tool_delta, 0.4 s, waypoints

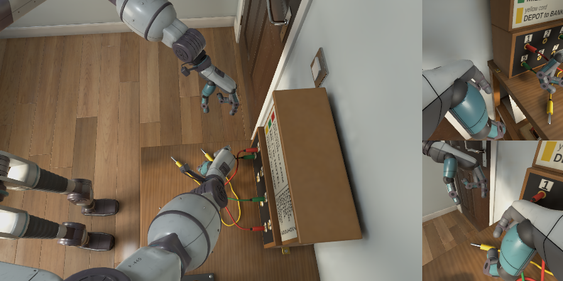R 16 1031 335, -31 88 37, 77 0 64, 14, tips 24 34 133, 26 83 135, 9 54 93. L 48 1006 515, -5 89 -46, -100 0 9, 47, tips 22 -12 153, 21 -104 154, 9 -54 93. Base. Camera 1078, 2 93 37, 100 -2 0

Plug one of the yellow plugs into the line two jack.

R492515539499500501501t500500500i500501500m500500500 L500500500500500500499t500500500i500500500m500499499 B500500500
